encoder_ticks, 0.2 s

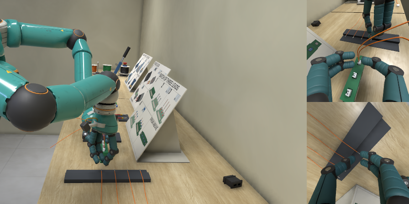R joints 71 50 -55 103 72 -94 -67, 468 -153 50, 0 0 -100, -65 76 0, 10, tips 0 -14 145, 12 13 146, -12 13 146. L joints 99 50 -114 109 141 17 26, 477 -34 60, 33 -79 -52, -94 -30 -14, 13, tips 0 16 130, 12 -14 130, -12 -14 130. Torso joints 452. Base. Camera 421 -1020 435, 21 95 -22, 98 -19 9
2857,2612,1420,3218,2866,975,1282,10,0,-14,145,12,13,146,-12,13,146,3173,2615,755,3293,3651,2240,2347,13,0,16,130,12,-14,130,-12,-14,130,452,0,0,2048

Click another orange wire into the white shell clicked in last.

2858,2614,1422,3221,2866,974,1283,10,0,-14,145,12,12,146,-12,13,146,3371,2529,594,3296,3796,2221,2360,13,0,16,130,12,-15,130,-12,-15,130,451,0,0,2048
